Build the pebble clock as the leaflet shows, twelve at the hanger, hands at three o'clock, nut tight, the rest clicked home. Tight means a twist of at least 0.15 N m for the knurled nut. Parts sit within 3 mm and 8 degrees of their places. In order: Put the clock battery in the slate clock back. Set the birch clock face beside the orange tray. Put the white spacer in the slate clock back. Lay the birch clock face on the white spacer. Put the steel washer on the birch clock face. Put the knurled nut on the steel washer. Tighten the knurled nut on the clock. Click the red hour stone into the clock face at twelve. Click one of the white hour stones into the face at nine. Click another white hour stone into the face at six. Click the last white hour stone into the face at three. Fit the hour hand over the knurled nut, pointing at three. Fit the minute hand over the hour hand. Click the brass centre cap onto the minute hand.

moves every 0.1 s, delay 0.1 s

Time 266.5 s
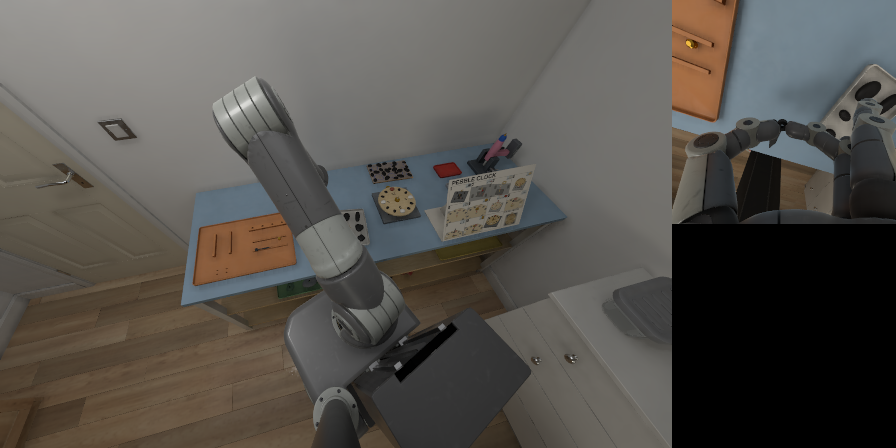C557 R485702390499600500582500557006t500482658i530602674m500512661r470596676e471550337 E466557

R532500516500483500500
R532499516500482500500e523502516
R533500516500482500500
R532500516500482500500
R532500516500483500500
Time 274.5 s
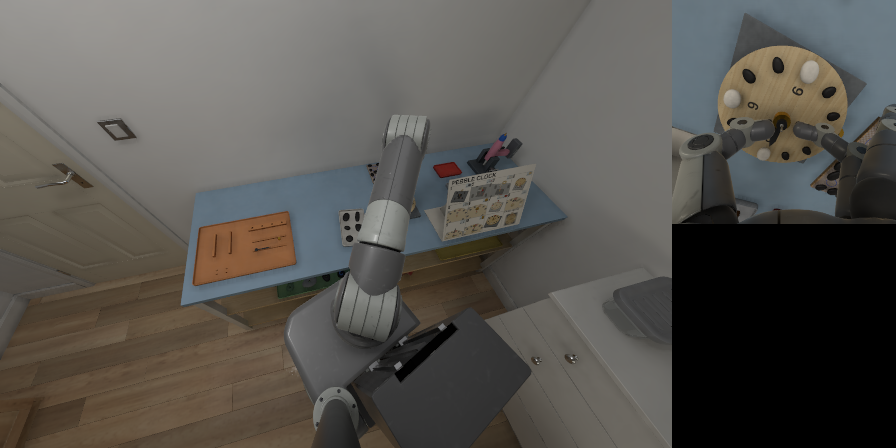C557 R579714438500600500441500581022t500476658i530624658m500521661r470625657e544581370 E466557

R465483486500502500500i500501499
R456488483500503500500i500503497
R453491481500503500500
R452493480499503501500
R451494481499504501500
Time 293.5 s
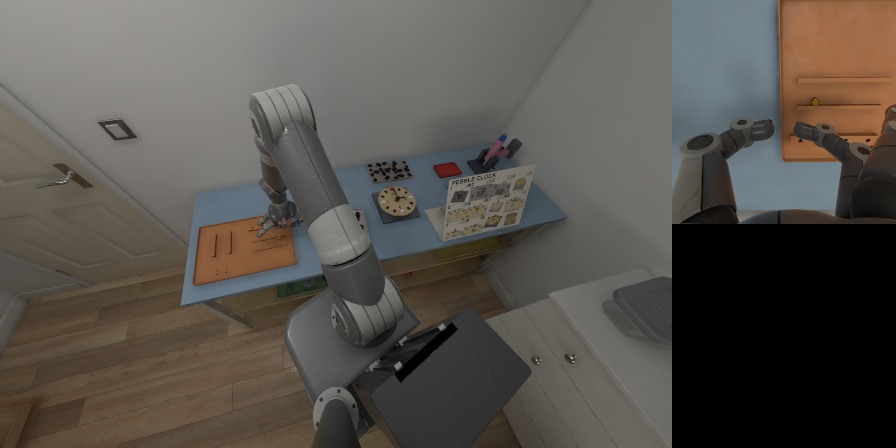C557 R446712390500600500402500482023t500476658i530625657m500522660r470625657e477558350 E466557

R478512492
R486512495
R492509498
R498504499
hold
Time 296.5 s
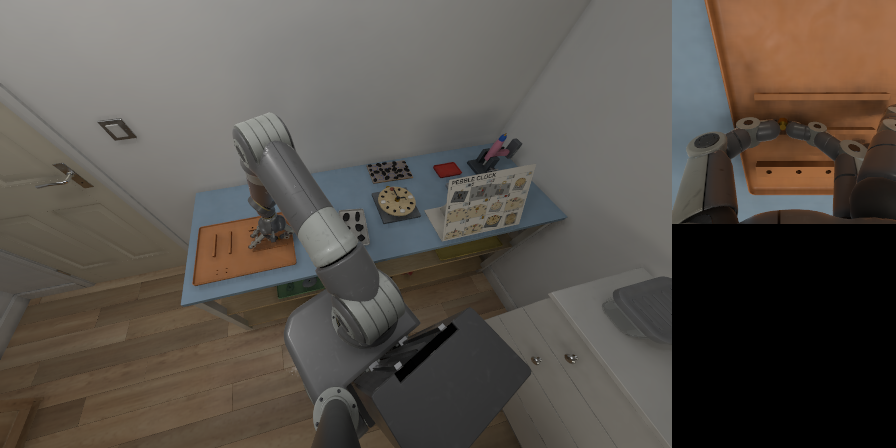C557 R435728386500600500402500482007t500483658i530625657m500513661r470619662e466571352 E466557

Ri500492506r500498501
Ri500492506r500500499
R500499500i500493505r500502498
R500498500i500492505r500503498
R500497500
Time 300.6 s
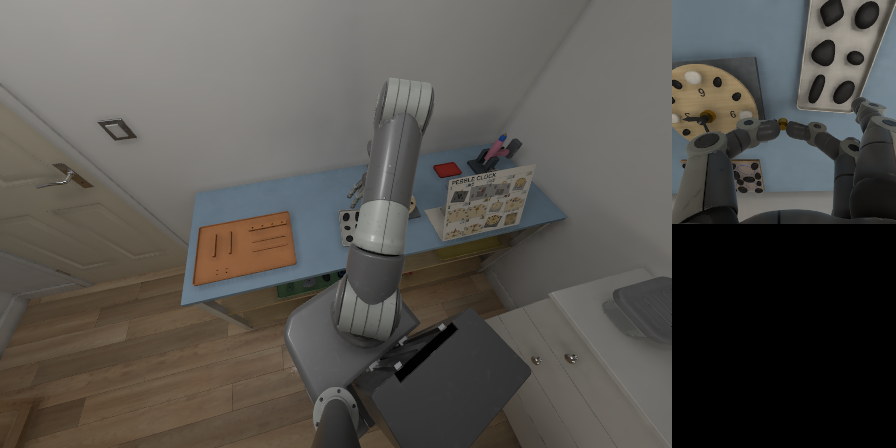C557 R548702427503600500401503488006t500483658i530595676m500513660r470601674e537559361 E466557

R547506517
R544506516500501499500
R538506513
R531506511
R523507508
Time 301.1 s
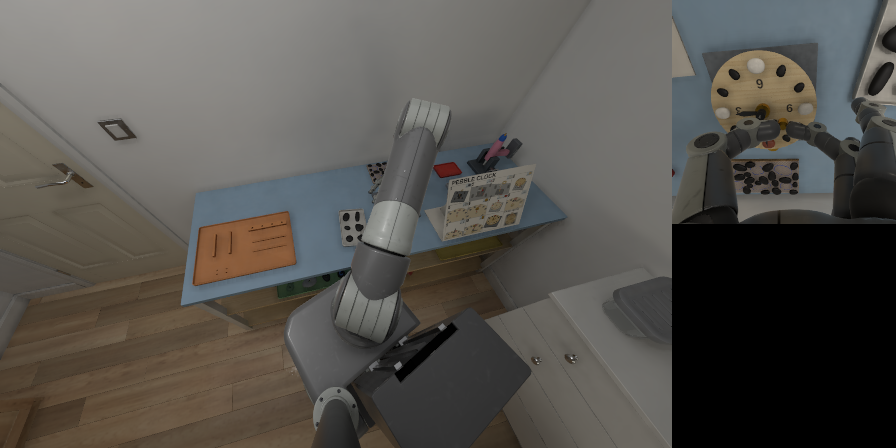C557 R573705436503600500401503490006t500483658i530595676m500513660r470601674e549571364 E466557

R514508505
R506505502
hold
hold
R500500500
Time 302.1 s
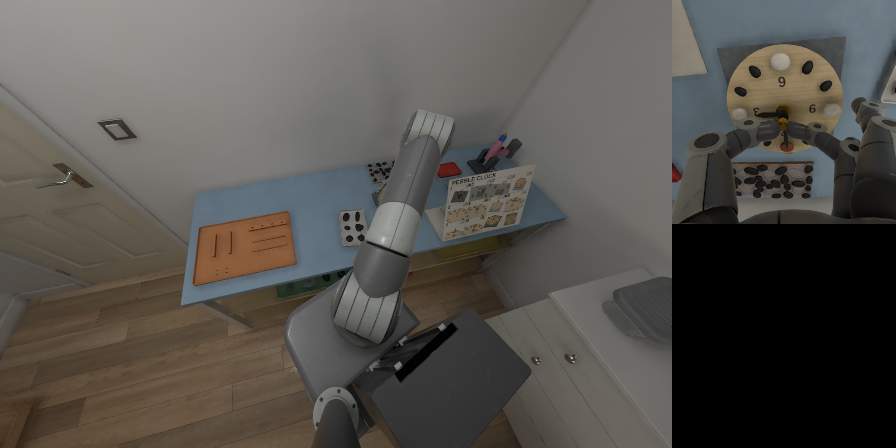C557 R580709438503600501401503490006t500483658i530595676m500513660r470601674e554577365 E466557

R499502500
R500503500
R500503500
R500503500
R500503500
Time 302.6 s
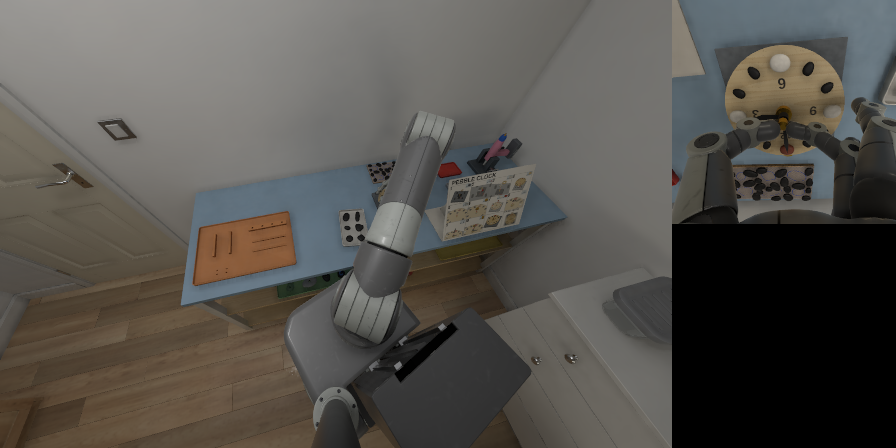C557 R580710438502600500401502490006t500483658i530595676m500513660r470601674e555578365 E466557

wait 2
Rt500507496m500489494
Rt500509495i500501500m500485492
R500501500t500510494m500484491
R500502500i500499500r500499500
R500503500
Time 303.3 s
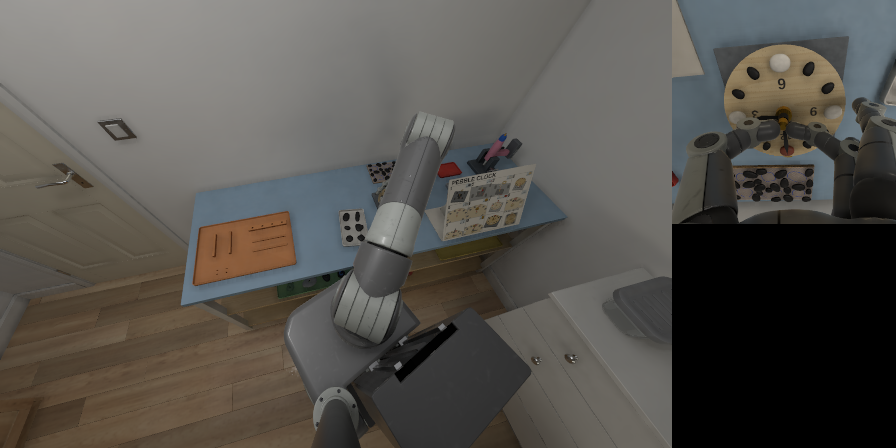C557 R580711438502600501401502490006t500483658i530596676m500513660r470601674e555578366 E466557

hold
R500504500r500497501
R500505500
R500506500r500496502
R500506500
R500506500
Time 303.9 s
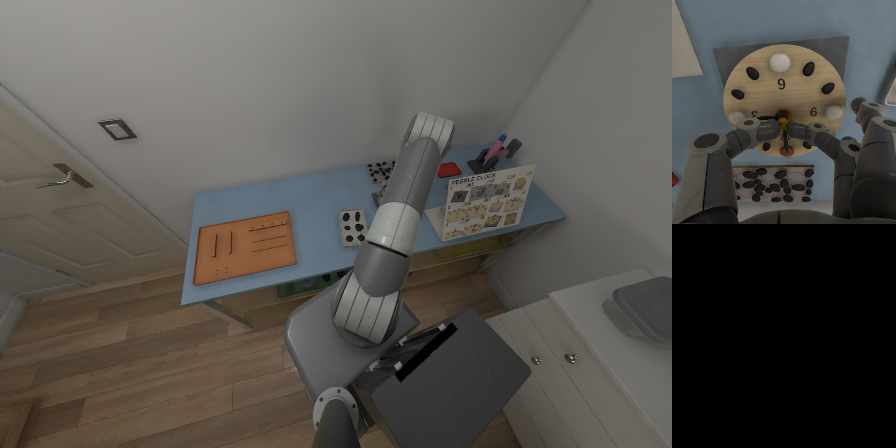C557 R581711438502600501401502490006t500483658i530594676m500513660r470597675e555579366 E466557

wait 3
R500504500
R500503500
R500501500
R500500500
hold
hold
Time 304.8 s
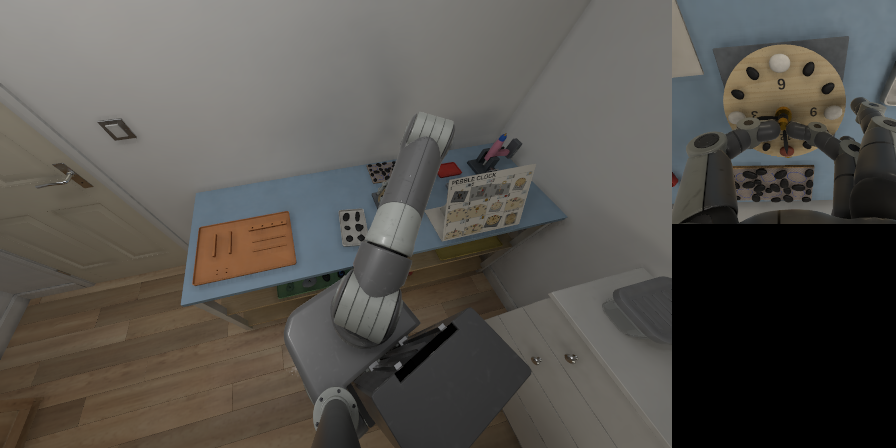C557 R580711438502600501401502490007t500483658i530594676m500513660r470595676e555578366 E466557

Rt500505498m500492496
Rt500500499m500499500
Rt500498500m500501500
Rt500497500m500503500
Rt500496500m500505500
Rt500492500i500509496m500509500r500508496
Rt500485500i500519490m500516500r500517491
Rt500486501m500515500r500517490
Ri500516489r500514490
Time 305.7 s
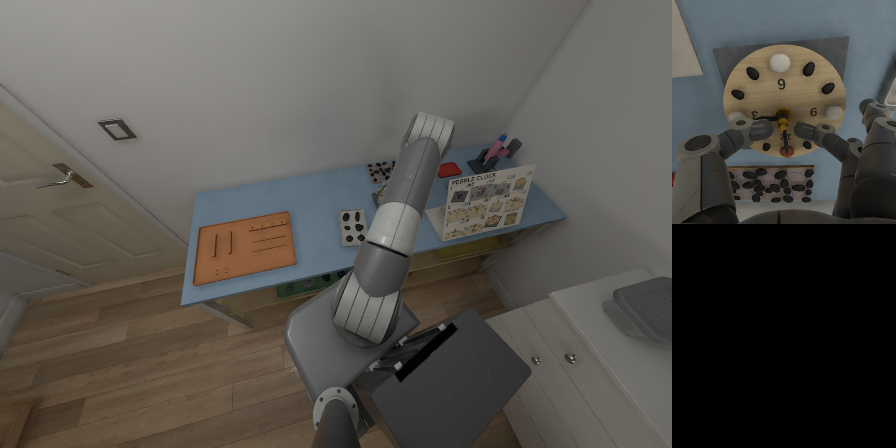C557 R580711438502600500401502490030t500472658i530607670m500525660r470607671e555579366 E466557

Ri500513490r500510493
Ri500510492r500511491
Rt500499500i500506495r500508493
R500495500i500504497
R500486500r500503498
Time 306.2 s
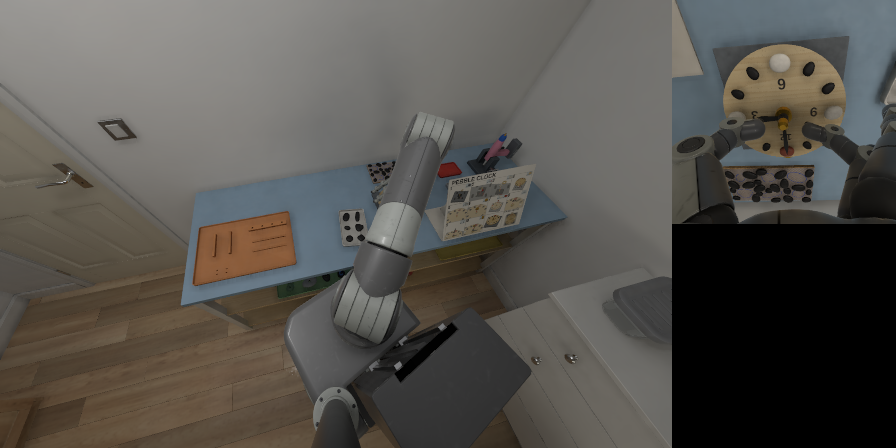C557 R580711438502600500401502490044t500465658i530623658m500532660r470623659e555578366 E466557

R499475497
R498467492
R497464485
R496464477
R496462474
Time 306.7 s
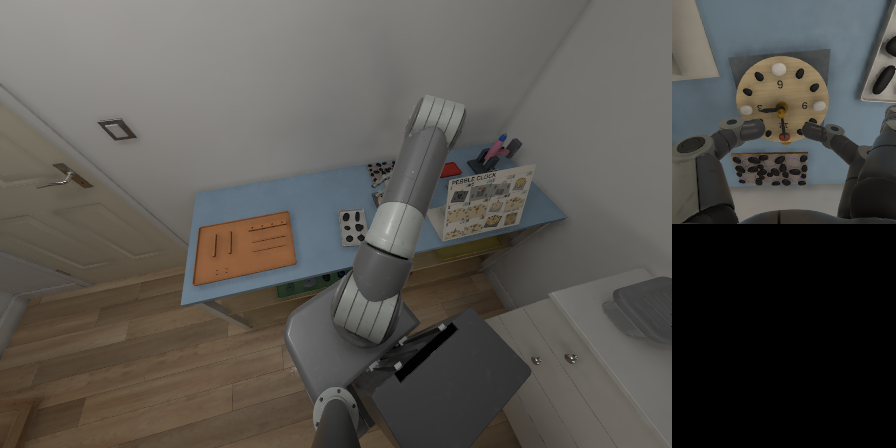C557 R579695433502600501401502490044t500465658i530625657m500532660r470625657e553567360 E466557

R496459476
R496460478
R496464480
R497472480
R496480479
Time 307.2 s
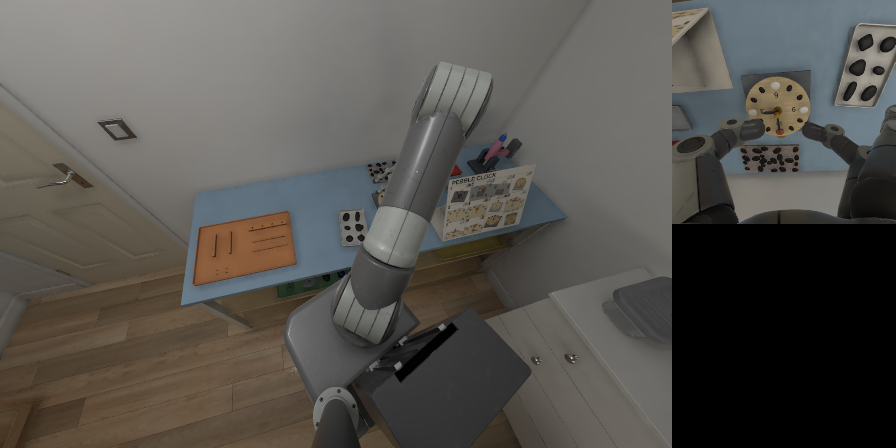C557 R577674420502600502401503490045t500465658i530625657m500532660r470625657e549547346 E466557

R496489480
R497496483499500501500
R498500489
R499501495
hold
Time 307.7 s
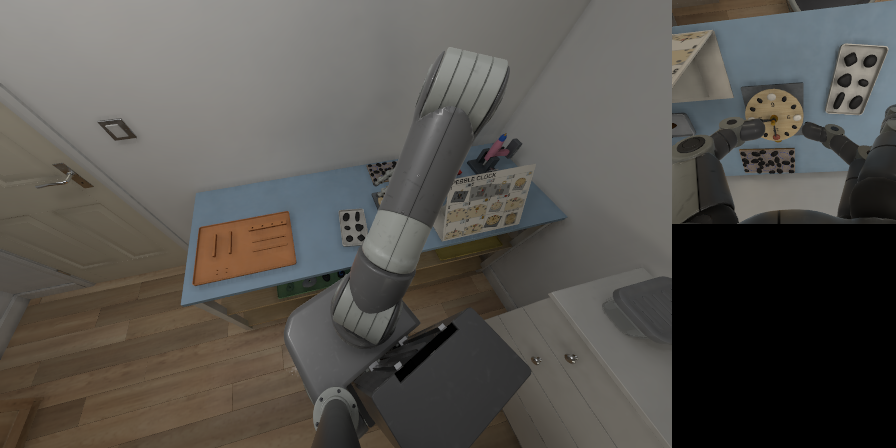C557 R576670412502600501401502490044t500465658i530625657m500532660r470625657e547540338 E466557

hold
hold
hold
hold
hold
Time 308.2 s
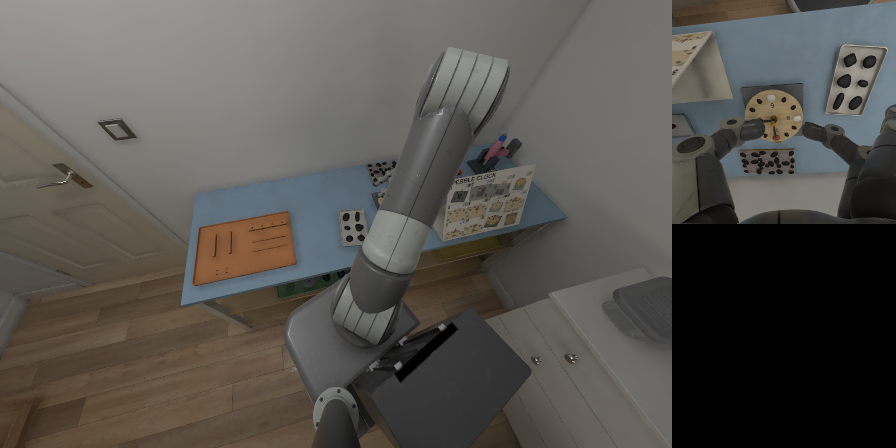C557 R576670411501600500401502490044t500465658i530625657m500532660r470625657e547540338 E466557

hold
hold
hold
hold
hold
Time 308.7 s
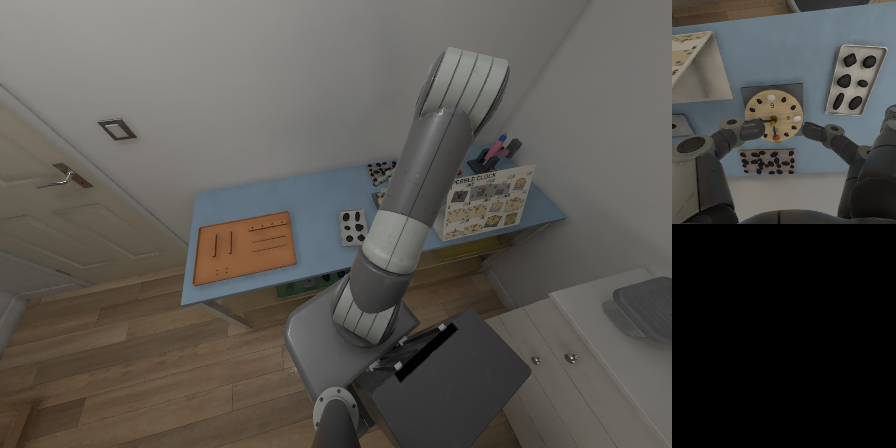C557 R576670411501600500401502490044t500465658i530625657m500532660r470625657e547540338 E466557

done
